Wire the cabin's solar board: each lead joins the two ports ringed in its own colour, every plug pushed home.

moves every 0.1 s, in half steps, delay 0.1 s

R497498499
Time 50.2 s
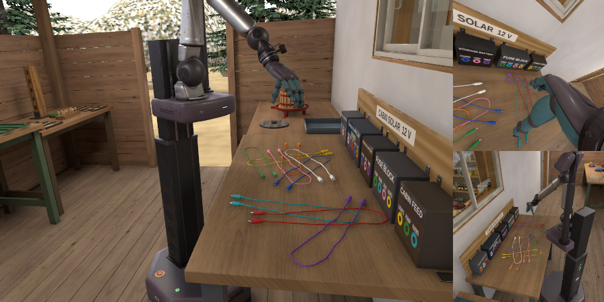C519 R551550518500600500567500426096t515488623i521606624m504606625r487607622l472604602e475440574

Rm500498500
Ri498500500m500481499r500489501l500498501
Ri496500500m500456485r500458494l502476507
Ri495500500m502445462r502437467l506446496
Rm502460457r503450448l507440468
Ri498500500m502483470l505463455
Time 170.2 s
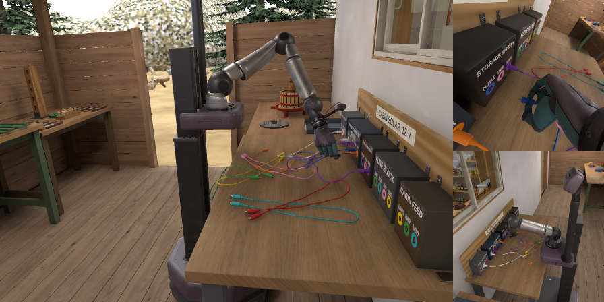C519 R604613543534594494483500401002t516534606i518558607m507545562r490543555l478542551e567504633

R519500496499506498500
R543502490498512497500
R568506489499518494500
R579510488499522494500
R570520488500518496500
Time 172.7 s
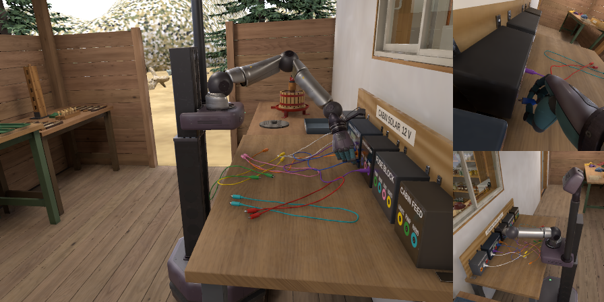C519 R621618539536593488470500405001t514535605i519557607m507545562r490543555l478542551e573524638

R510500497
R511500498
R508498498
Rt501506497i500492496
Rt502507496i501491495
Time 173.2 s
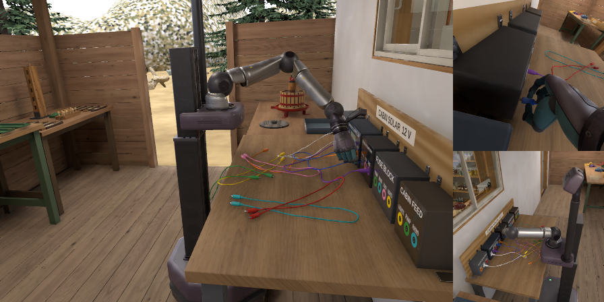C519 R623618539536593488469500405002t515535606i520558608m507545562r490543555l478542551e574525638

Rt502509495i501489494
Rt503511494i502488493
Rt503513493i503486491m500500501
R507498500t505521487i505479485r500500501
R513498502t506524484i506477482
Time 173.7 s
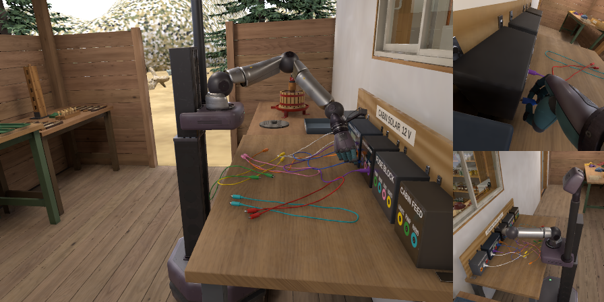C519 R623618539536593488470500405001t514535605i519557607m507545562r490543555l478542551e574525638

R521496504t506525483i505476482
R527496507
R528496509r500500499
R528496511
hold
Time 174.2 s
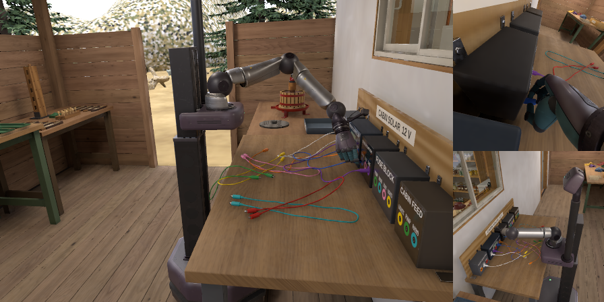C519 R624618539535593488468500405000t512537604i519557607m507545563r490543556l478542551e574527638

hold
R517496509
hold
hold
R507498503t505515491i503483490
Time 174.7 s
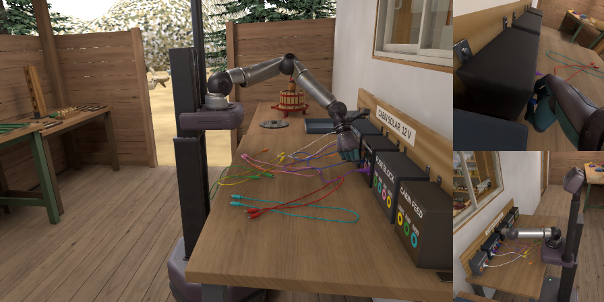C519 R625618539535593488468500405000t513537604i519558607m507545563r490543556l478542551e574527638

R499498498t501503499i501496499
R496498498t500498500i500501500
Rt500496500i500503500
Rt500496501
R496496500t500497500
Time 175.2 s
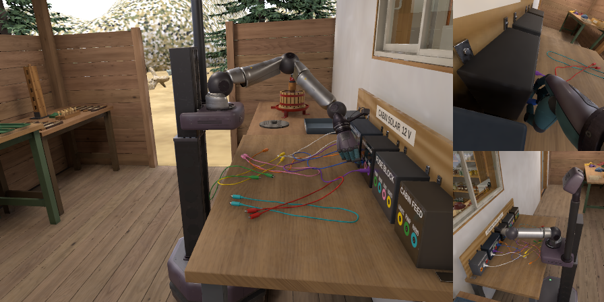C519 R626618539536592488470500405004t512534605i519561608m507545563r490543556l478542551e574526638

R482478501
R466462502500504500500t500500499
R438454493500522500500t501500500i499501500m500499503r500499502l500499501
R411462484501542502500t503500501m500500506r500497503l501497503
R393478469501564502500t504499502i499501500m500500506r500499505l501498505
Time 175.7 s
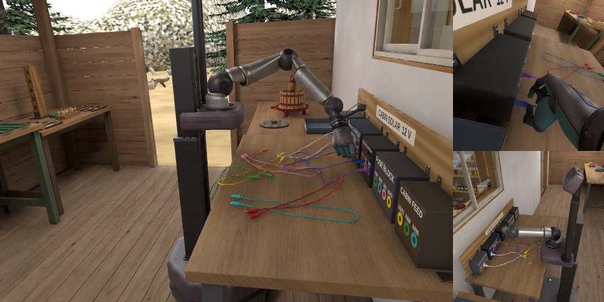C519 R619613539535593486464500407006t513532605i518562608m507544565r490542557l478541551e573522640

R384492462501576502500m500500506r500499503
R381500457501584502500m500499505r500501504l500500502
R380504456500586500500t501500500r500500504l500501503
R379506454500588500500t501500500
R381506453501588502500m500500501r500500502l500500502
